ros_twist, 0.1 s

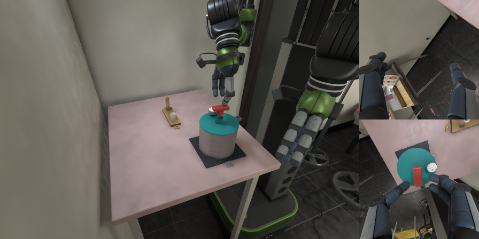R 365 108 217, -2 -7 -100, -21 -98 7, 38, tips 0 -28 144, 12 28 146, -12 28 146. L 356 365 203, 59 31 -74, -64 -38 -67, 126, tips 0 75 145, 12 -74 147, -12 -74 147. Camera 648 542 486, -25 -78 -57, -94 33 -3

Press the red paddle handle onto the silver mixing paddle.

right_twist: {linear: {x: -0.032, y: -0.033, z: 0.106}, angular: {x: 0.00, y: 0.00, z: 0.00}}
right_gripper: {position: 0.049}
right_thumb: {thumb_x: 0.000, thumb_y: 0.000, thumb_z: 0.000}
right_index: {index_x: 0.000, index_y: 0.000, index_z: 0.000}
right_middle: {middle_x: 0.000, middle_y: 0.000, middle_z: 0.000}
left_twist: {linear: {x: 0.000, y: 0.000, z: 0.000}, angular: {x: 0.00, y: 0.00, z: 0.00}}
left_gripper: {position: 0.126}
left_thumb: {thumb_x: 0.000, thumb_y: 0.000, thumb_z: 0.000}
left_index: {index_x: 0.000, index_y: 0.000, index_z: 0.000}
left_middle: {middle_x: 0.000, middle_y: 0.000, middle_z: 0.000}
